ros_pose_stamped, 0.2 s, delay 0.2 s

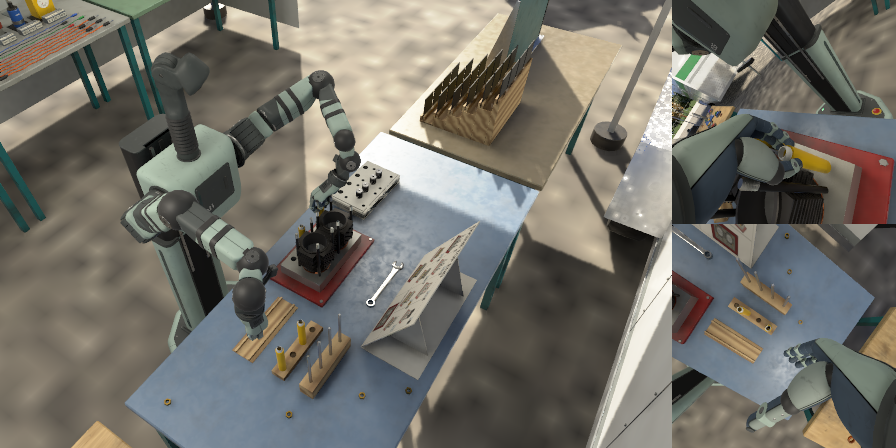R 482 -278 342, -76 25 -60, 59 -14 -80, 81, tips 13 -11 103, 17 89 104, 3 89 105, -10 90 102. L 323 261 154, -2 0 -100, 50 87 -1, 15, tips 13 -27 104, 19 -54 105, 4 -55 104, -8 -36 47. Base. Camera 1061 -746 1428, -38 56 -74, 84 55 -1
right_pose: {position: {x: 0.4819, y: -0.2776, z: 0.3422}, orientation: {x: -0.712, y: -0.543, z: 0.251, w: 0.368}}
right_gripper: {position: 0.0806}
right_thumb: {thumb_x: 0.0130, thumb_y: -0.0106, thumb_z: 0.1032}
right_index: {index_x: 0.0174, index_y: 0.0888, index_z: 0.1043}
right_middle: {middle_x: 0.0030, middle_y: 0.0895, middle_z: 0.1050}
right_ring: {ring_x: -0.0103, ring_y: 0.0896, ring_z: 0.1022}
left_pose: {position: {x: 0.3226, y: 0.2610, z: 0.1542}, orientation: {x: -0.259, y: -0.966, z: 0.003, w: 0.012}}
left_gripper: {position: 0.0154}
left_thumb: {thumb_x: 0.0133, thumb_y: -0.0265, thumb_z: 0.1038}
left_index: {index_x: 0.0191, index_y: -0.0541, index_z: 0.1046}
left_middle: {middle_x: 0.0043, middle_y: -0.0550, middle_z: 0.1041}
left_ring: {ring_x: -0.0084, ring_y: -0.0361, ring_z: 0.0471}
base: {forward: 0.0000, left: 0.0000, turn_left: 0.000}

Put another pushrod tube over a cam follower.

right_pose: {position: {x: 0.4821, y: -0.2776, z: 0.3420}, orientation: {x: -0.712, y: -0.543, z: 0.251, w: 0.369}}
right_thumb: {thumb_x: 0.0131, thumb_y: -0.0098, thumb_z: 0.1038}
right_index: {index_x: 0.0174, index_y: 0.0891, index_z: 0.1037}
right_middle: {middle_x: 0.0031, middle_y: 0.0889, middle_z: 0.1055}
right_ring: {ring_x: -0.0102, ring_y: 0.0891, ring_z: 0.1020}
left_pose: {position: {x: 0.3232, y: 0.2612, z: 0.1540}, orientation: {x: -0.259, y: -0.966, z: 0.002, w: 0.011}}
left_gripper: {position: 0.0198}
left_thumb: {thumb_x: 0.0132, thumb_y: -0.0249, thumb_z: 0.1039}
left_index: {index_x: 0.0195, index_y: -0.0564, index_z: 0.1046}
left_middle: {middle_x: 0.0043, middle_y: -0.0575, middle_z: 0.1043}
left_ring: {ring_x: -0.0083, ring_y: -0.0353, ring_z: 0.0478}
base: {forward: -0.0001, left: 0.0002, turn_left: 0.000}
